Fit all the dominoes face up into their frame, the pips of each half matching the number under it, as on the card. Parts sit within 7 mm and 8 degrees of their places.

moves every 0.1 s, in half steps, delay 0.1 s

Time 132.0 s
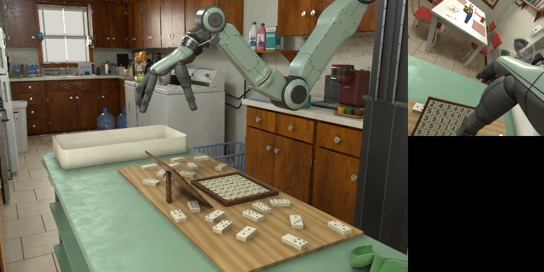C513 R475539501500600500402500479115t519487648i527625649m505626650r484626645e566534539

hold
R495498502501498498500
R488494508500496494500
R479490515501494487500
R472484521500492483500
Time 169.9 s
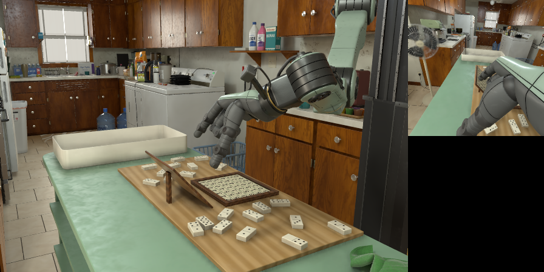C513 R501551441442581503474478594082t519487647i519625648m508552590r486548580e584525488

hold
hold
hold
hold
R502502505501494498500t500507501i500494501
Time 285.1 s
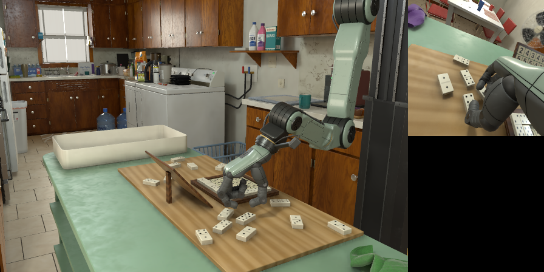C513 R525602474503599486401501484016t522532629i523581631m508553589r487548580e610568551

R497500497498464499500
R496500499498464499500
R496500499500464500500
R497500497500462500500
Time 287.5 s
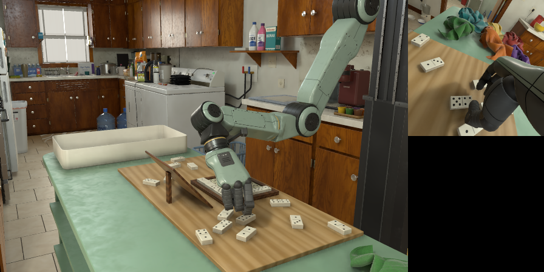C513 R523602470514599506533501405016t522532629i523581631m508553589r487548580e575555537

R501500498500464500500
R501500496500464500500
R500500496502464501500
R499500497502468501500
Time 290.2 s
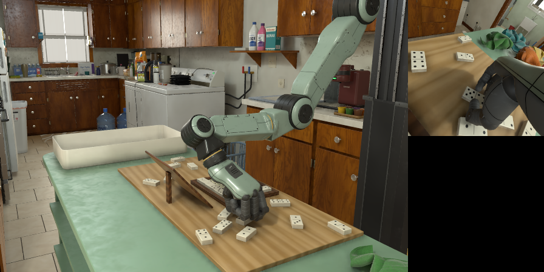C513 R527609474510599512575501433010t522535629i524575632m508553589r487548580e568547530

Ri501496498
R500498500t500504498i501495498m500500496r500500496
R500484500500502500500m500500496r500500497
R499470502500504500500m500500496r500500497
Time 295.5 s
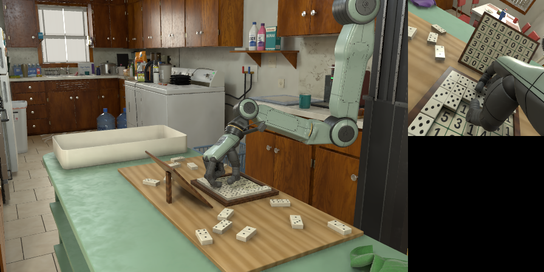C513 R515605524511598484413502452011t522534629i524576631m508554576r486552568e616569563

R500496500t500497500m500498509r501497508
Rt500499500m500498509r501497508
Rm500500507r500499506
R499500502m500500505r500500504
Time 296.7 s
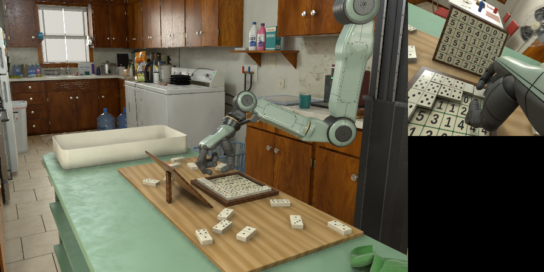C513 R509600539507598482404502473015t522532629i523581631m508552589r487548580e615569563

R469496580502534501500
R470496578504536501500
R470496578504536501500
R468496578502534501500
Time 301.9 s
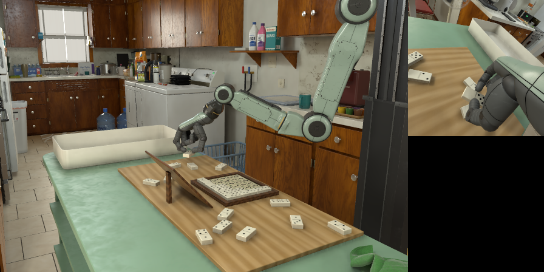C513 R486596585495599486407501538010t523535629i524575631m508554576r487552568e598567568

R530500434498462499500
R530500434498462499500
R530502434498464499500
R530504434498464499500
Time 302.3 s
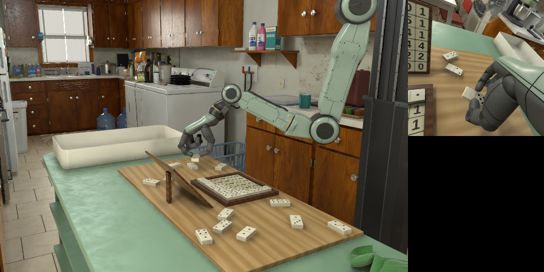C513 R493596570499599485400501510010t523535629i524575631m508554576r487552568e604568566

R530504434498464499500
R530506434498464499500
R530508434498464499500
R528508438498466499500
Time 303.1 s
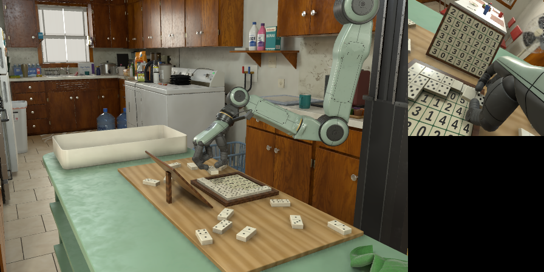C513 R506599543507599487408501460010t523535629i524575631m508554576r487552568e609569564

R511514478498488499500
R504508489
hold
hold
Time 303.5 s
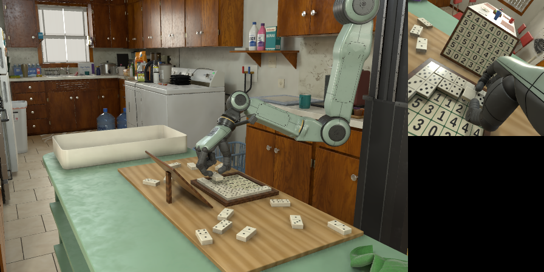C513 R508602538508599487412501452010t523535629i524575631m508554576r487552568e610569564

hold
hold
R504504501498498499500
R506508502496496499500
R504512501
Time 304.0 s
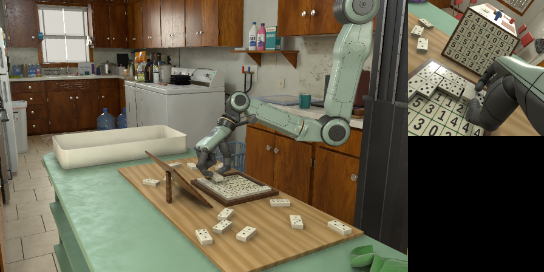C513 R509602538509599486413501451010t523535629i524575631m508554576r487552568e610569564

R500516500
R498514495
R497510490
R499508491
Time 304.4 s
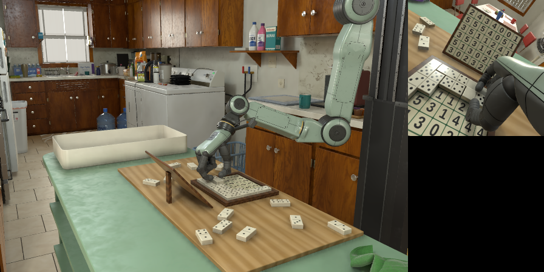C513 R509605537509599486413501450010t523535629i524575631m508554576r487552568e611569564

R501508496t499503499
R500506500
R500502500i501495498
R500498500t500501499i500499499
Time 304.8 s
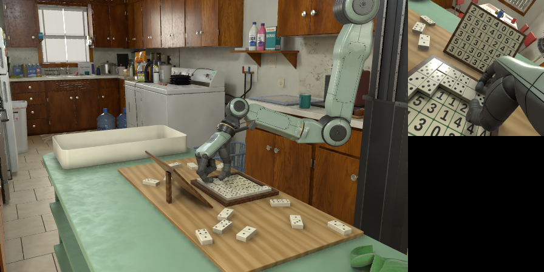C513 R508607536509599486413501450010t522535629i524575631m508554576r487552568e611569564

R500494500t501500499i500501500
R500488500t501499499
R500484500i500502500
R500488500t500497500i500504500m500499503r500499502
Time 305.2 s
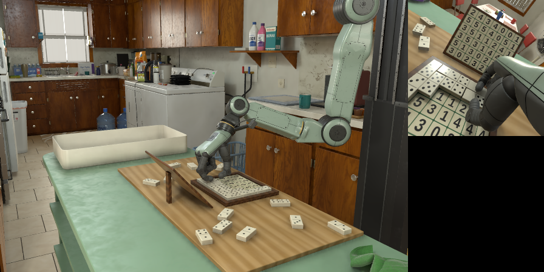C513 R508605536509599486413501450011t523534628i524576631m508554576r487552568e611569564

Rt499496501i499505500m500499507r500497507
Rt499498501r500497508
Rm500500507r500498508
Rm500500507r500499505
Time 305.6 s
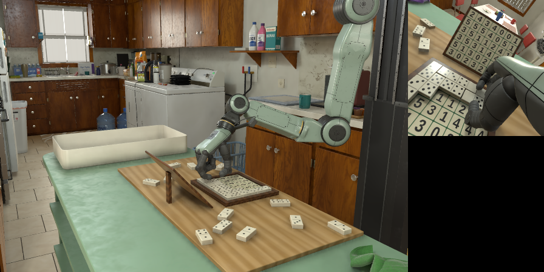C513 R508604536509599486413501450016t522531629i523581631m508553582r487549575e610569564

R490494505502498501500
R477488508504494501500m500500504r500500502
R461486513506488502500
R444488517506484502500
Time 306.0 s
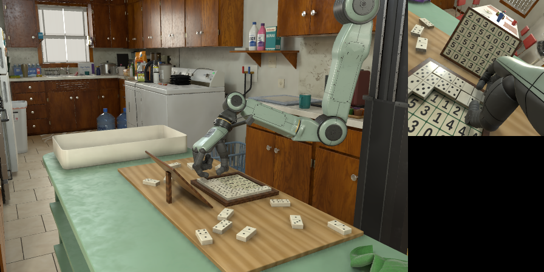C513 R505602538509599488415501447016t522531629i523581631m508553589r487548579e607569564

R427486521506480502500
R418486524504478501500
R413488524500476500500
R413490524496474499500
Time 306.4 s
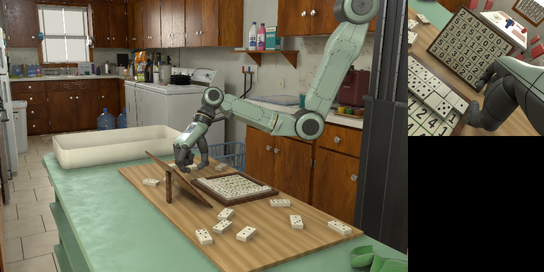C513 R489599543509599492425502434016t522531629i523581631m508553589r487549580e589564565

R421492521494476498500
R430496514496480499500
R436502510497482501500
R438504506499484504500
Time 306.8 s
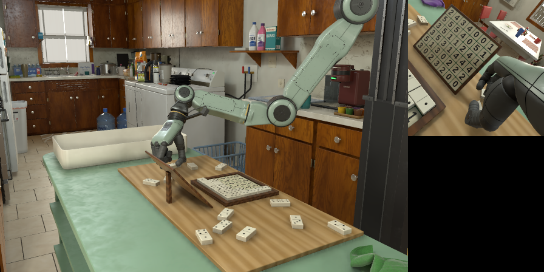C513 R471598547513599491438501422016t522531629i523581631m508553589r487549580e566553569

R438508504500486504500
R439510502502488505500
R444512500506488507500
R452512496505490508500
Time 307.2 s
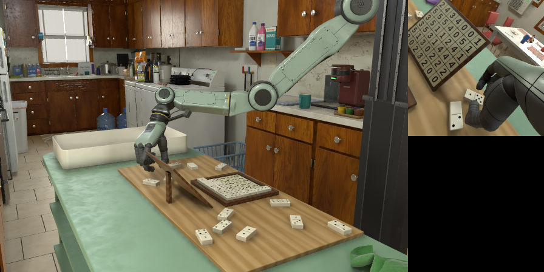C513 R458600548512599493447500415016t522531629i523581631m508553589r487549580e550540571

R462510494505494508500
R474508496503496508500
R487506499502498505500
hold
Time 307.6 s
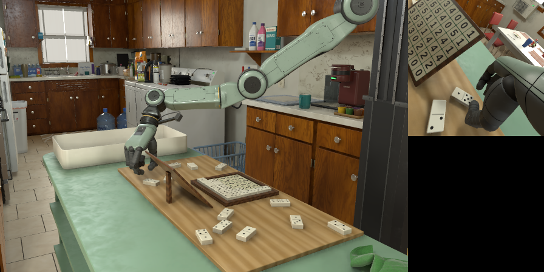C513 R450603547507600497451500413016t522531629i523581631m508553589r487549580e541530571

hold
R501498498500500500500
R503504497
R516516491
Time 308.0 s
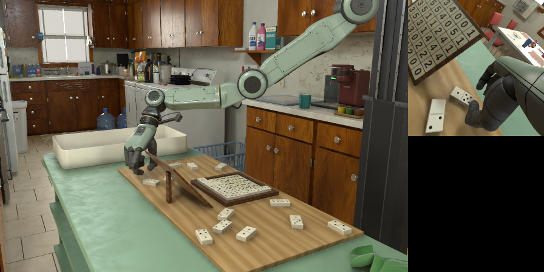C513 R450603547507600497451501413016t522531629i523581631m508553589r487549580e540529570

R527528487
R522530487
R512524492
hold
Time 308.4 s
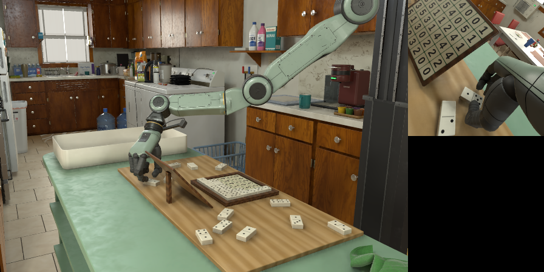C513 R454608544506600497451501413016t522531629i523581631m508553589r487549580e545535569

R502504501
Ri500499500
Rt500504500i500496500
Rt500505500i501494500
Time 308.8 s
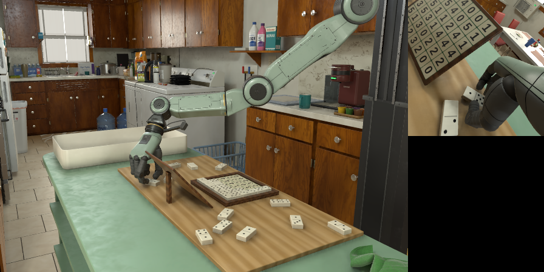C513 R454609544507600497451501413016t522531629i523581631m508553589r487549580e545535569

Ri501494500
Ri501494500
Rt500498499i500499499
Rt500500498i500497498m500500499r500500499
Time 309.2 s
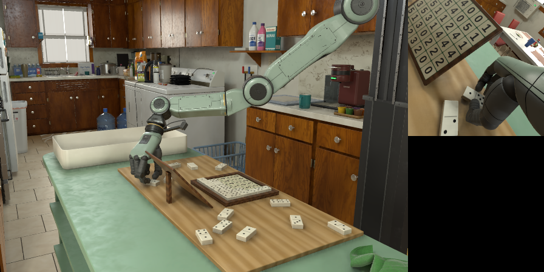C513 R454609544507600497451501413010t522535630i524575632m508553589r487549580e545535569

Rt501503497i501496497m500499496r500500496
hold
Rt501504498i501495498m500500496r500500496
Rt500503499m500500496r500500497
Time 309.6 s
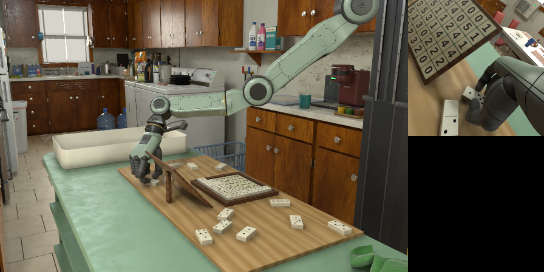C513 R455609544507600497451501413009t523535628i524575631m508552586r487549576e545535569

Rt499503499m500500496r500500497
Rm500500496r500500497
Rm500500496r500501497
R500496500
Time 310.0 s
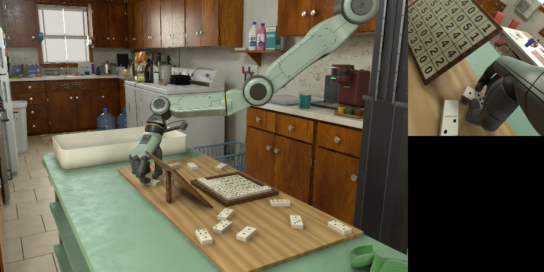C513 R455609544507600497451501413009t523535629i524575631m508552581r487549572e545535569

R500484500m500500496r500501497e500482500
R500468500e498464499
R500454500e500458500
R503448499m500502499r500501498e503462499
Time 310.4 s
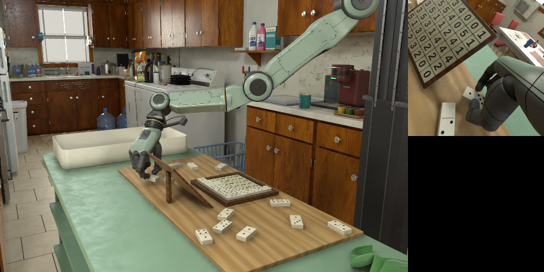C513 R454604544507600497451501413009t522535629i524575631m508552577r487550569e545531569

R501450498e503460499
R500458500e500458500
R500462500e498458499
R500458500e500458500
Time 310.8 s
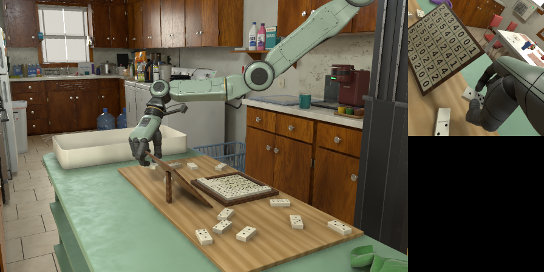C513 R455594544507600497451501413010t522535629i524575631m508554576r487551567e545523569

R500456500e498458499
R500462500e498458499
R500474500e496456500
R500488500e498474499
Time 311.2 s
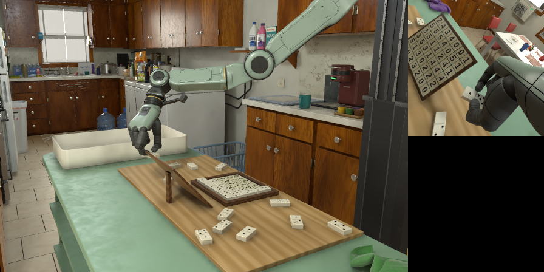C513 R454585544507600497451501413010t522535629i524575631m508554576r487551567e545513569

hold
hold
hold
hold
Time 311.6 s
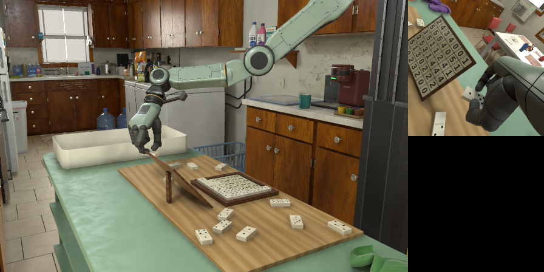C513 R454584544507600497451501413010t522535629i524575631m508554576r487551567e545510569

R514500497500494500500
R531500493500490500500
R546502488500484500500
R560504485500478500500
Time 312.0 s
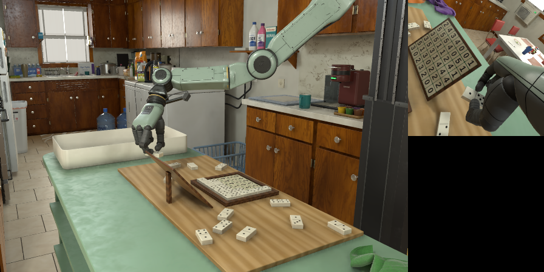C513 R459584543506600498456501410010t522535629i524575631m508554576r487551567e548513569

R574508480501472498500
R586512478501470498500
R593514476501466498500
R596516475501464498500
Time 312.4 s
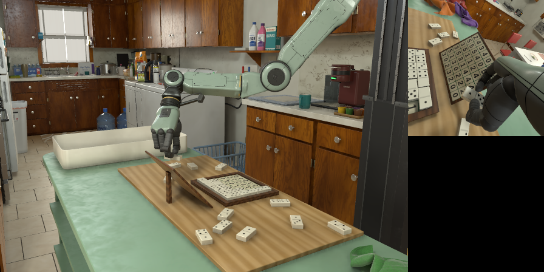C513 R476586539506600500477501403010t522535629i524575631m508554576r487551567e559523567

R596516475499464497500
R597520476499464497500
R597522476501464498500
R597524476501466498500
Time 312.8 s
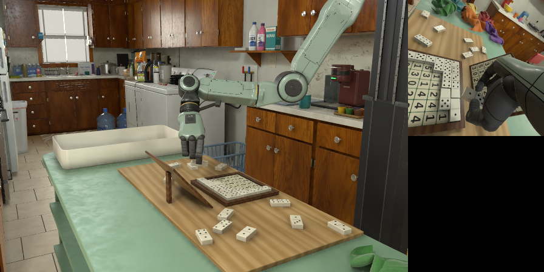C513 R498590533506600502504501400010t522535629i524575631m508554576r487551567e572532564

R596526475499466497500
R593528476499466497500
R588526478501468498500
R579522479501470498500
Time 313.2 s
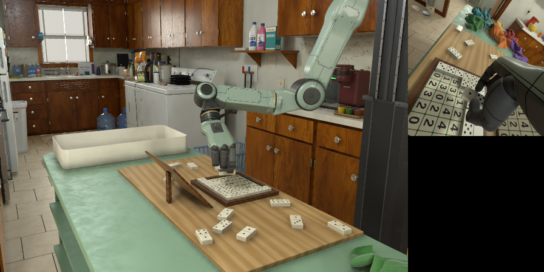C513 R519596528505600503530502405010t522535629i524575631m508554576r487551567e586538561

R567518483499476497500
R554516487499480497500
R538516491501486498500
R524516494501492498500
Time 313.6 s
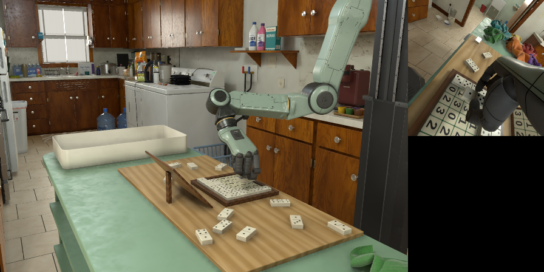C513 R533600525505600504546501411010t522535629i524575631m508554576r487551567e595541560

R512510496
hold
R500500500
hold
R500500500500498500500
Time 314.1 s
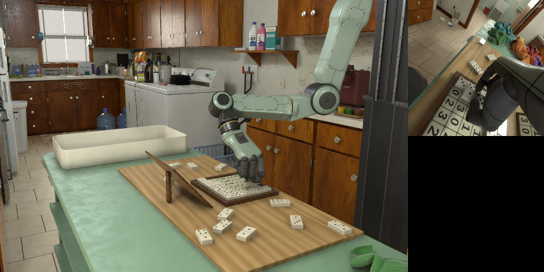C513 R535602524506600505548501412010t522535629i524575631m508554576r487551567e597541560

R499502502503498497500
R497504501505498491500
R498510499
R498516499
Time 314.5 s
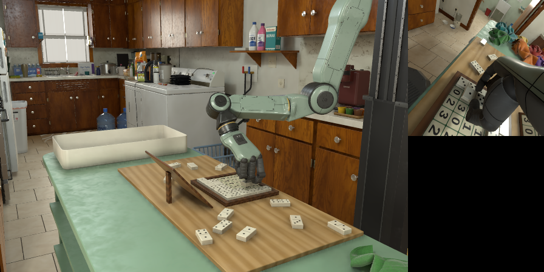C513 R535603524509599507550501413010t522535629i524575631m508554576r487551567e595541559

R499514497
R498510493
R498508493
R499508497
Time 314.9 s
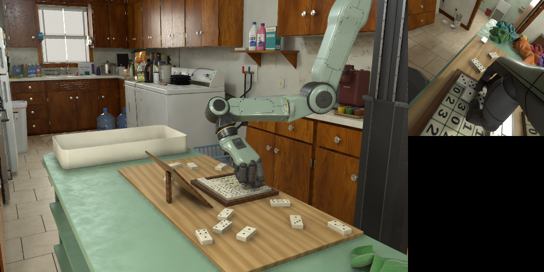C513 R535606523510599507550502413010t522535629i524575631m508554576r487551567e593540559

R498504499
Ri500496499r500501500
Rt500501500i500499500r500501500
R500496500t500499500i500501500r500499500
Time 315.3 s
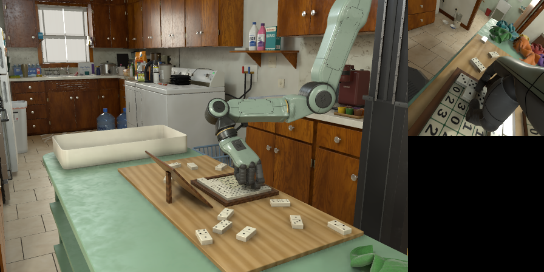C513 R534606523510599507550502413010t523535629i524575631m508554576r487551567e593540558

R500488500r500499500
R500484500t500498500i500502500
R500490500t500496500i499505500m500499505r500499505
R500496500t500497500i499505500m500499507r500499506
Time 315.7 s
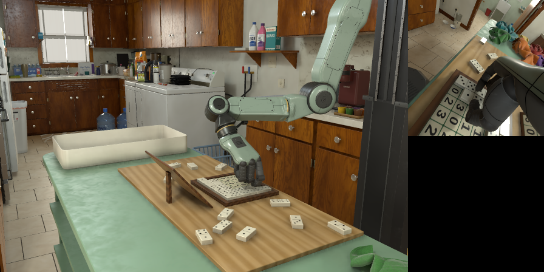C513 R534604523509599507550502413013t522533629i524576631m508554576r487551567e593540558

Rt500499500m500500507r500499506
Rm500500507r500499507
Rm499499506r500499506
R501496496500504500500m499499505
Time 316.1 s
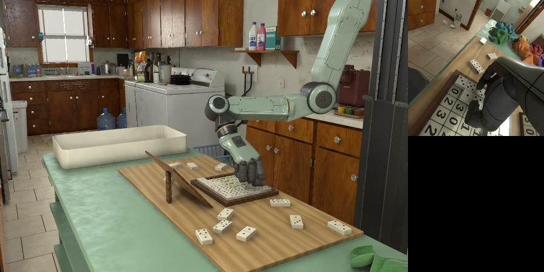C513 R534604523509599507550502413016t522531629i523581631m508553585r487549576e593540558

R505490493500510500500r500500502
R507490488500516500500
R508494484500522500500r500500501
R512496481500528500500
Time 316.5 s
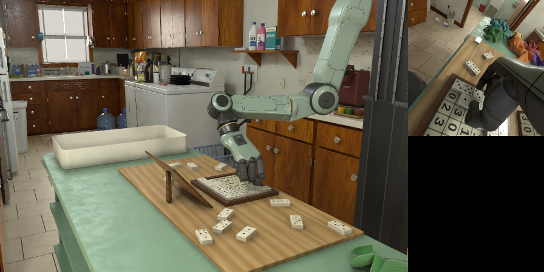C513 R535602521510599506541502409016t522531629i523581631m507552589r487548579e596541559

R513496477498532499500
R514496475498534499500
R514496475500536500500
R514498475500536500500
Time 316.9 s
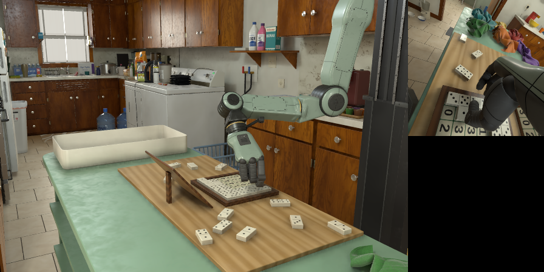C513 R538601516512599504517501401016t522531629i523581631m507552589r487548580e604543560

R515498473498536499500
R514498475498536499500
R514498475500536500500
R514498475500536500500
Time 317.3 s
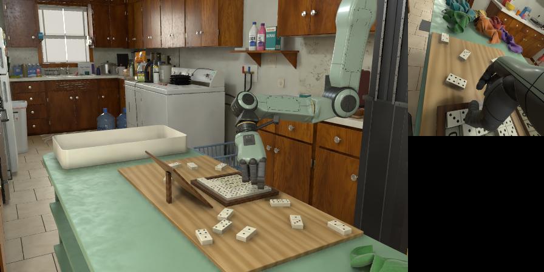C513 R541601510513599500489502401016t522531629i523581631m507552589r487548580e614544562

R512498475499536502500
R512498475499536502500
R514498475500536500500
R514498475500536500500
